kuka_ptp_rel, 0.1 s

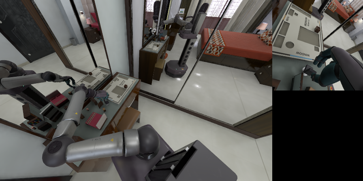R joints -61 82 -84 87 47 68 70, 566 40 113, 0 -1 -100, 6 -100 1, 23, tips 15 28 124, 24 66 126, 7 66 126, -10 40 66, -21 39 60. Torso joints 670. Base. Head -38 48. Camera 5 108 775, 53 -41 -75, -61 -79 0

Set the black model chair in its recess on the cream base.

PTP_REL {A1 0.04, A2 0.21, A3 0.44, A4 0.18, A5 0.52, A6 -0.57, A7 0.16}
GRIP(22.7)
